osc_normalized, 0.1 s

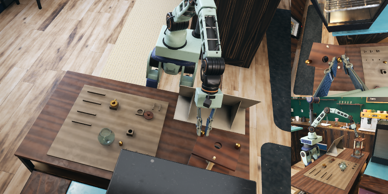R 680 226 1162, 42 8 -90, 21 -98 1, 20. Base. Camera 1271 115 2060, -61 -14 -78, -25 97 1

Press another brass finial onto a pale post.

[0.105, 0.096, -0.005, 0.000, 0.000, 0.000, 1.00, 0.000, 0.000, 0.000]
